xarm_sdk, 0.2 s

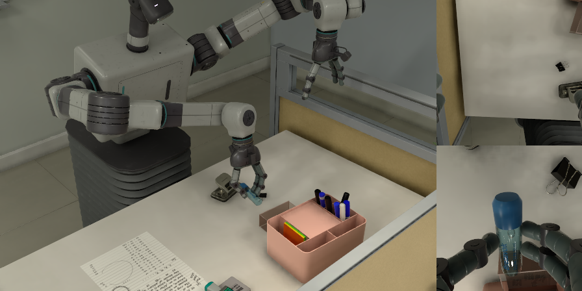R 570 55 822, 21 -2 -98, 17 99 1, 19, tips 0 -18 144, 12 19 146, -12 18 146. L 595 326 1080, 0 0 -100, 0 -100 0, 126, tips 0 75 145, 12 -74 147, -12 -74 147. Camera 1560 -888 1797, -66 55 -51, 65 76 -2
right.set_servo_cartesian([570.5, 54.7, 822.1, 179.4, 12.0, 170.0])
right.set_gripper_position(131)
right.move_thumb(0.0, -18.1, 144.2)
right.move_index(11.5, 18.6, 145.8)
right.move_middle(-11.5, 18.4, 145.8)
left.set_servo_cartesian([594.8, 326.3, 1080.3, 179.9, 0.1, 0.0])
left.set_gripper_position(850)
left.move_thumb(0.0, 75.1, 145.4)
left.move_index(11.5, -74.1, 146.5)
left.move_middle(-11.5, -74.1, 146.5)

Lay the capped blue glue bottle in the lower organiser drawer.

right.set_servo_cartesian([601.2, 59.7, 847.5, 177.9, 6.0, 171.8])
right.set_gripper_position(31)
right.move_thumb(0.0, -4.9, 138.7)
right.move_index(11.5, 7.5, 142.0)
right.move_middle(-11.5, 7.5, 142.0)
left.set_servo_cartesian([595.0, 326.6, 1080.1, 180.0, 0.0, 0.0])
